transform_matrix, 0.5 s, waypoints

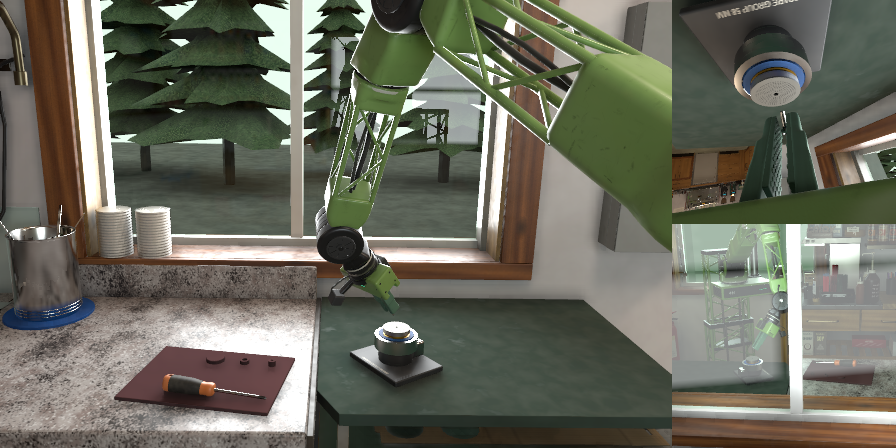R 907 -249 127, 3 -61 -79, 100 6 0, 8. Base. Camera 69 490 581, 79 -56 -24, -57 -82 1
matrix: -0.047 0.998 0.034 0.907 0.787 0.058 -0.614 -0.249 -0.615 -0.002 -0.789 0.127; gripper: 0.008
base: 0.000 0.000 0.000

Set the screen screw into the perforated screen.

matrix: -0.073 0.996 0.056 0.902 0.763 0.092 -0.640 -0.255 -0.642 -0.004 -0.767 0.105; gripper: 0.004
